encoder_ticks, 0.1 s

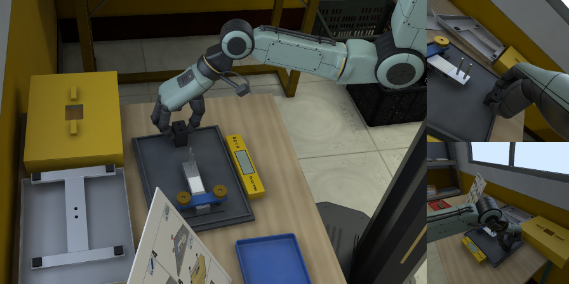R joints -12 -6 103 14 -63 -24, 503 153 57, 0 0 -100, 84 55 -1, 27, tips 20 32 149, 30 78 150, 8 79 150, -13 49 79. Torso joints 779. Base. Camera 241 959 951, 14 -66 -74, -95 -30 8
1913,1981,3216,2210,1334,1773,27,20,32,149,30,78,150,8,79,150,-13,49,79,779,0,0,2048

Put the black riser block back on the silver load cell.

1916,1978,3215,2217,1342,1768,11,20,36,148,30,76,150,8,78,149,-13,49,79,779,0,0,2048
